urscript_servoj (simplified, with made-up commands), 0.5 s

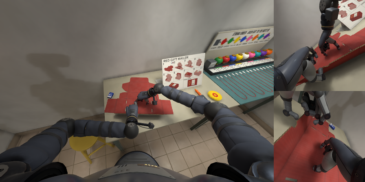R joints 54 27 -78 76 85 -48 -44, 531 -41 797, 3 0 -100, 17 99 0, 47, tips 11 5 124, 13 90 125, 6 44 73, -10 41 64, -21 40 58. L joints 40 23 -92 117 -21 -94 92, 430 14 852, 40 0 -92, -92 -1 -40, 24, tips 17 -21 105, 16 -78 107, 6 -43 75, -10 -40 66, -21 -39 60. Torso joints 736. Base. Head 0 50. Camera 118 0 1443, 65 0 -76, 0 -100 0
right: servoj([0.9461, 0.4790, -1.3551, 1.3330, 1.4761, -0.8298, -0.7626])
right: rq_move(130)
right: set_thumb([0.011, 0.005, 0.124])
right: set_index([0.013, 0.090, 0.125])
right: set_middle([0.006, 0.044, 0.073])
right: set_ring([-0.010, 0.041, 0.064])
right: set_little([-0.021, 0.040, 0.058])
left: servoj([0.6947, 0.4091, -1.6112, 2.0337, -0.3743, -1.6405, 1.5974])
left: rq_move(190)
left: set_thumb([0.017, -0.021, 0.105])
left: set_index([0.016, -0.078, 0.107])
left: set_middle([0.006, -0.043, 0.075])
left: set_ring([-0.010, -0.040, 0.066])
left: set_little([-0.021, -0.039, 0.060])
set_torso([0.736])
set_base([0.000, 0.000, 0.0000])
set_head([0.0016, 0.8742])

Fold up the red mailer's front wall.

right: servoj([0.9183, 0.4734, -1.3529, 1.2937, 1.5071, -0.8236, -0.8162])
right: rq_move(122)
right: set_thumb([0.015, 0.002, 0.125])
right: set_index([0.015, 0.091, 0.125])
right: set_middle([0.006, 0.044, 0.072])
right: set_ring([-0.010, 0.041, 0.065])
left: servoj([0.7662, 0.4133, -1.4294, 1.8438, -0.0520, -1.5072, 1.5243])
left: rq_move(176)
left: set_thumb([0.015, -0.015, 0.106])
left: set_index([0.015, -0.078, 0.107])
left: set_ring([-0.010, -0.040, 0.065])
set_torso([0.734])
set_base([0.000, 0.000, -0.0005])
set_head([0.0026, 0.8725])
